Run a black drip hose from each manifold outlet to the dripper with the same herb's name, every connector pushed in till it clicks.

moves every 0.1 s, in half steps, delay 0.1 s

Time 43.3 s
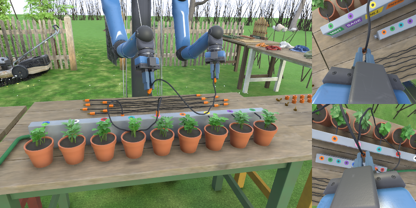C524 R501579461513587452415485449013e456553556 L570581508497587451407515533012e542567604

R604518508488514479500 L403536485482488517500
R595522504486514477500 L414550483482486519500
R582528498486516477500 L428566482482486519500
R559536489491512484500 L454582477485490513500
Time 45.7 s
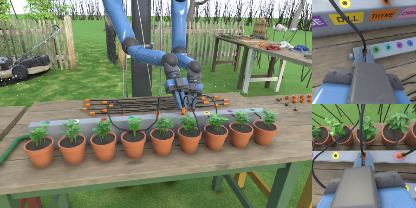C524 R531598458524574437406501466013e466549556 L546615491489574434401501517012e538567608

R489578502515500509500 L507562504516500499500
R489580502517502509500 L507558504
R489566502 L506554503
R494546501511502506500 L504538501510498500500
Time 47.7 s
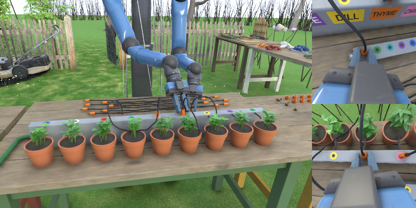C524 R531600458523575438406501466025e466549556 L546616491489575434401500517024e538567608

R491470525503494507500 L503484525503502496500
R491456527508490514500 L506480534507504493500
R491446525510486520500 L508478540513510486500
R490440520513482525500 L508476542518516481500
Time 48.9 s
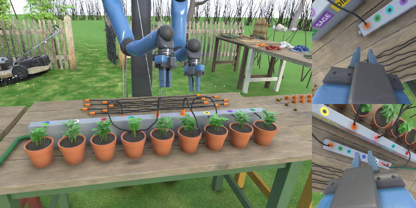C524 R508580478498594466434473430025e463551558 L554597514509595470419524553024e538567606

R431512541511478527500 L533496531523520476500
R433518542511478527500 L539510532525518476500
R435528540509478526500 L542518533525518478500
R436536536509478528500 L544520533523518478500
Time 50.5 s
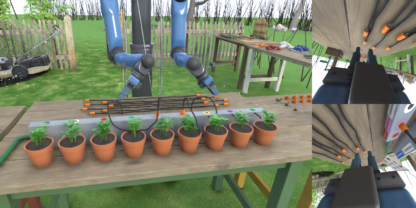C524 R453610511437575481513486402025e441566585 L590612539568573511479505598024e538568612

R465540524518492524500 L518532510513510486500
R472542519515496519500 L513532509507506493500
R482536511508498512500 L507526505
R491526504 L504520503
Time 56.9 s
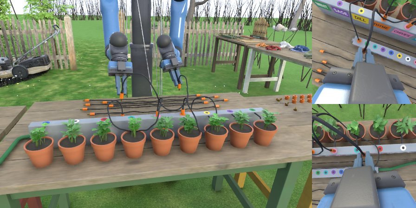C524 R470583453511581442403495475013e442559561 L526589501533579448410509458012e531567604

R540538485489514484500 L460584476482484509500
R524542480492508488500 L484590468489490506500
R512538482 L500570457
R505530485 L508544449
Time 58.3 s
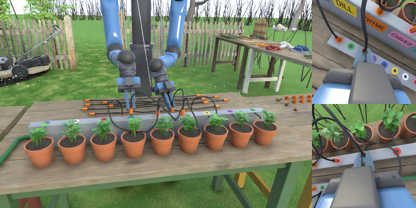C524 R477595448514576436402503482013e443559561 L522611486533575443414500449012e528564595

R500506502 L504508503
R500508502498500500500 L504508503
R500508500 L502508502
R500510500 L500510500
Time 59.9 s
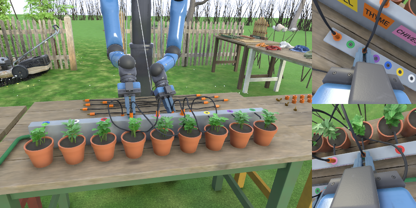C524 R477601448513575436402502483013e443559562 L522617487533575443414499449012e528565596

hold
hold
R500502500 L500500500
R500506500498500500512 L500506500498500500512
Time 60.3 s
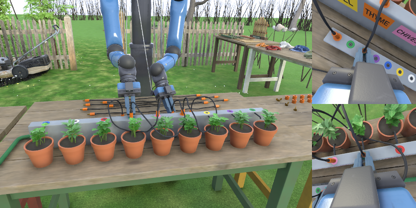C524 R477601448513576436402503483013e443559561 L522617487533575443414499449012e528565596

L500504500
R500502500 L500502498
L500500498
R500500502 L500498500
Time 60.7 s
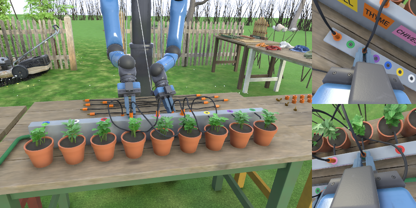C524 R477601448513575435402503483025e443559562 L522617487533575443414499449024e528565596

R498492508 L496494507
R499484514502500502500 L493490517500502500500
R498474522503496505500 L486482528505506497500
R495466526506490509500 L481478535511510494500
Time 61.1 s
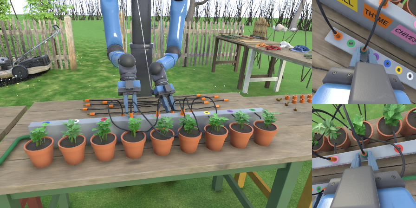C524 R476598451513576437402501481025e443560563 L520614490532575443413501451024e529565598

R495460524511484516500 L481476537520516494500
R497456518514482521500 L482474537524520490500
R495454513516480523500 L491472535527522489500
R496456511516480523500 L500470531526522491500
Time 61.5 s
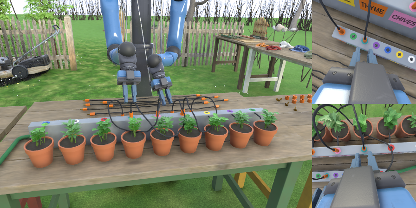C524 R475588455509584446406489468025e444558560 L517608498530582452407514466024e529566601

R493460515516480523500 L507466528526522491500
R488466520516480523500 L511462527527522489500
R480478529514480523500 L515460527527522489500
R473488535514480523500 L517462528527522489500
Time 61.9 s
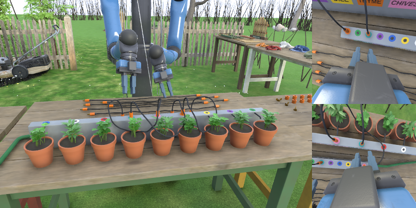C524 R473581460501590457415478452025e446556556 L519600504529589464404526487024e529565599

R466496540516480523500 L522470525527520489500
R463498542516482522500 L526480523527520489500
R463502544516482523500 L534492523527522489500
R465504544516480523500 L540502522527522489500
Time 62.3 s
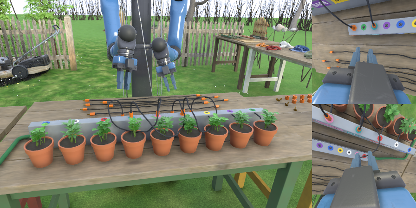C524 R466580468492594466426471439025e446556557 L524595509532592475406534506024e529565597

R467506542514480523500 L545510521525522489500
R466510540514480523500 L547514521525522489500
R468518541516480523500 L546516523527522489500
R468526537516480523500 L547516521527522489500
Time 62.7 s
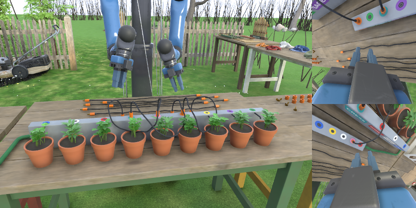C524 R458582477480595474443467425025e445558561 L534598514536592488412538529024e531565596

R469532535516480523500 L549516520527522489500
R471534533514480523500 L549514520527522489500
R471534533514482523500 L549514520525522489500
R471534533516482523500 L549514522525522489500
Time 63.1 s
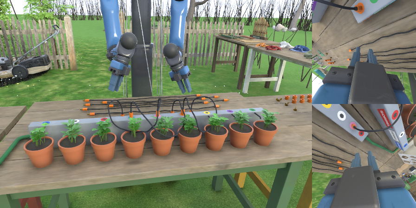C524 R450590486465592482464469412025e443561567 L546602519544590501424536554024e533565596

R471534533516480522500 L549514522527522489500
R471534533514480521500 L547514519527522489500
R471534533514480523500 L547514519525522489500
R471532531514480523500 L549514520525522489500
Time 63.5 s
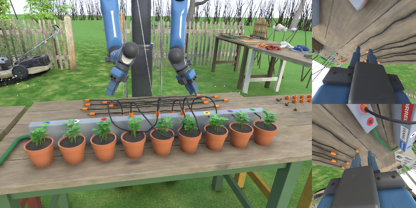C524 R444598493452587486483475405025e441564574 L557605523552585510438529573024e534565596

R471532531514480523500 L549512520527522489500
R471534531516480523500 L548512517526522491500
R472534529516480523500 L546516517524522490500
R474534530514480523500 L544520517525522489500
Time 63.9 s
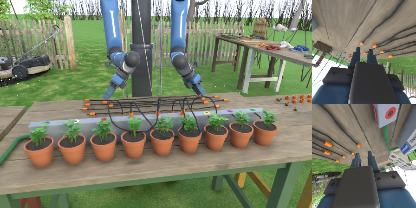C524 R438606500439578487502485401025e439566580 L568608528561578517453517587024e536565597

R477534526514480521500 L538524514525522489500
R477538522514482521500 L534528513525522489500
R482540517511484518500 L528534512522518490500
R487542514509486514500 L523536509516512493500
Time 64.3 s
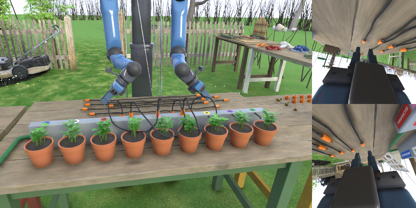C524 R433614505429569485518497402025e438567585 L576615531570569521469503595024e536565598

R492536509504492509500 L515530505507508497500
R495526505502498502500 L508524502
R497516504 L504514501500500500500
L500506500
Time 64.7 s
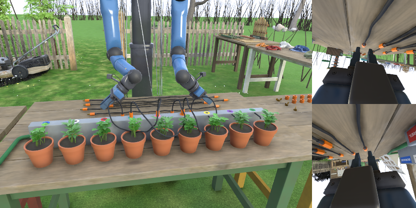C524 R432620507427567484521500402025e438567585 L578620531572567521472500596024e536565597

R500502500
hold
hold
hold
R475504491500502500500 L525506509
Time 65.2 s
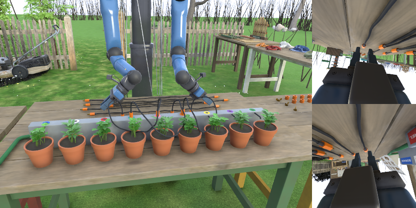C524 R432621507427567484521500402025e438567585 L578621531572567521472500596024e536565597

R453512481 L548514516
R452518483 L548520516
R463522491498500502500 L537522511
R474522495 L525522509
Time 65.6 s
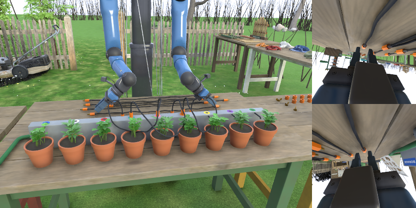C524 R423624503427567485520500402025e436567584 L587624534571567521472500596024e538566599

R484518497 L515518505
R492512498 L506512501
R498506500 L502506500
hold
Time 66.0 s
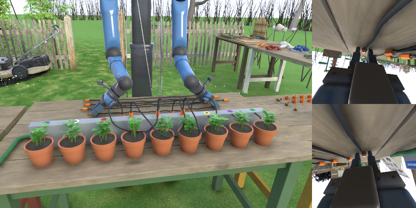C524 R420627503427566485520500402025e436567584 L590628535572567521472500596024e539566598

hold
R500500500500500500476 L500502500500500502476
hold
hold
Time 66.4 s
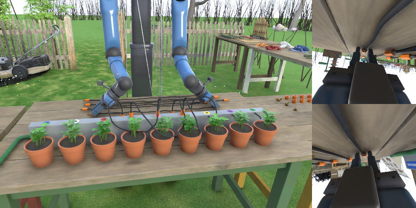C524 R420627503427566485520500402025e436567584 L590628535571567521472500596024e539566599

L500502500500500500500
hold
hold
hold
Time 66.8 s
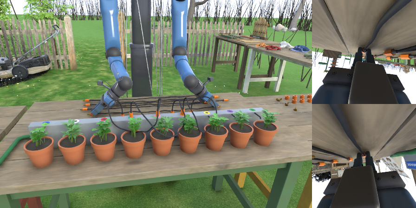C524 R420627503427566485520500402014e436567584 L590628535571567521472500596014e539566598

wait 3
R500502498
hold
hold
R501482496499502496500 L500482498497498504500
R501458494498504491500 L499460496493496507500
R498436491495508485500 L495436495486492509500
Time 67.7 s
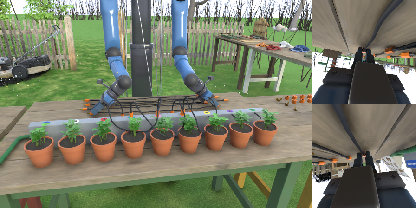C524 R420623502429569485519498402014e435567585 L590624534569570520470502596014e539566600

R494420491492512478500 L489420494479490512500
R486412487491514476500 L481412494475492515500
R479412482489512473500 L475412491470494517500
R476414479487512473500 L472414488467494514500
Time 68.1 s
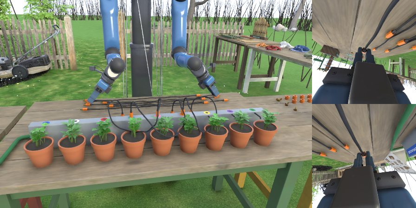C524 R417604499442580485508488401014e434567585 L586605532559580509464517592014e539567605

R476416477487514475500 L470416488467492514500
R477416473489514475500 L468418488470490517500
R476420469489514473500 L466422485472488519500
R476436455489514471500 L461436478471486521500
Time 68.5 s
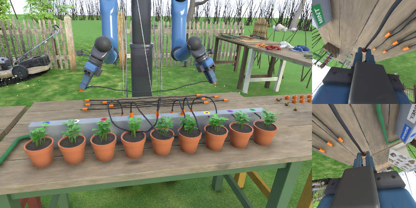C524 R412586493458589483494478403014e432565577 L578586530549587492454533583014e538567606

R477452438489514471500 L457454471473486523500
R478470424491516474500 L454470463475486524500
R480484415491516474500 L453484458477486524500
R481490409491514472500 L452492456479486526500
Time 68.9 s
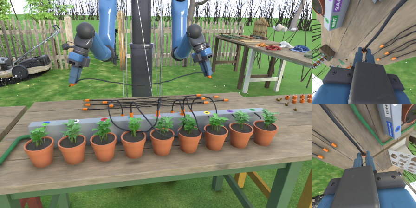C524 R407578477475595480478474406014e427559560 L568579522534592479439538569014e539566602

R482490407492514470500 L450492455478486528500
R482490407492516470500 L448492455476486528500
R483490409492516470500 L444490454479486526500
R489492420491514472500 L429492456482486527500
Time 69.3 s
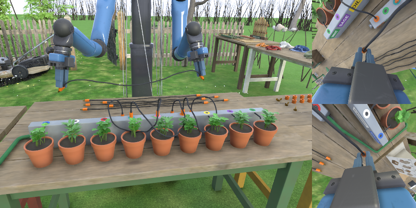C524 R403576456495597477461476411014e420548543 L556577512518593467424535556014e539566598

R496494436493514474500 L412494458485486526500
R503498462494512476500 L401496464489488522500
R509500483494510480500 L396498471494492519500
R513502494493510482500 L395500475497492516500
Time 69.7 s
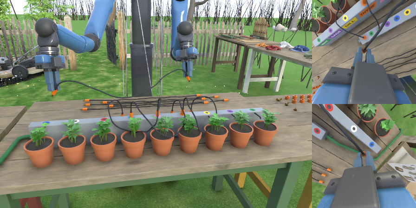C524 R403576446510595472449480416014e415543538 L535576503505592461415525546014e535565594

R515502497493510482500 L394500477497492514500
R515502497493508482500 L393500475495492513500
R517502497495508485500 L393502475493490513500
R529504498495508485500 L394508477493490513500
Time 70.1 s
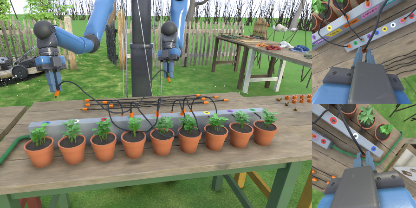C524 R406576446520592466441484421014e415544540 L511577498500591458409517538014e529563590

R545506501493508482500 L396512480491492513500
R560510506493508482500 L396518482487492512500
R572510508495508483500 L397522484487492512500
R578512509495510483500 L397524484487492512500
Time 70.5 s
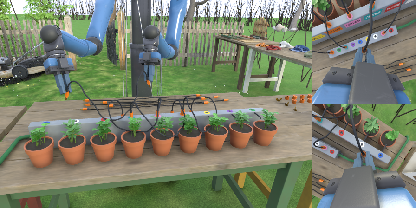C524 R417578446528588461435488425014e417548543 L490580494495588452406512532014e524562589

R578514507493510484500 L397526484485492513500
R578514505493508484500 L397528484485490513500
R577514505495508483500 L399530484486490511500
R573518504495508483500 L408542482486492511500
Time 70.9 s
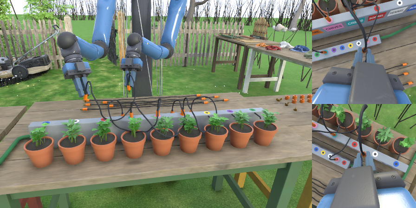C524 R436582447536581455428494431014e424554551 L464587490491581442403506522014e514559588

R565526499493508482500 L420556480486492511500
R551534490494506487500 L446576475490494510500
R536540485498504491500 L470586466493496507500
R522538484499502496500 L490572455495498503500
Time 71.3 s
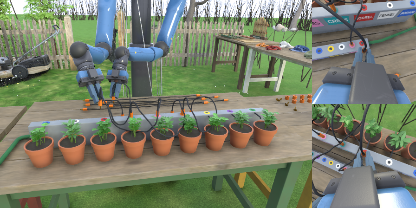C524 R447588446542576450424499435014e427556554 L451601486489576436402500517014e509557586

R511532486 L504548450
R504522491 L508526457
R501512494 L510512469
R500504498 L505504483
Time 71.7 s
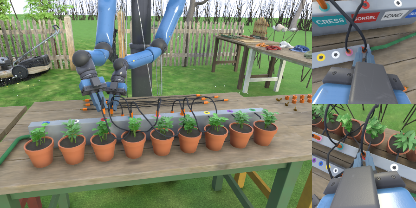C524 R449594443542576450424500435014e428555553 L451610476488575435401499517014e505552578

L504502493
R500500502
hold
hold
hold
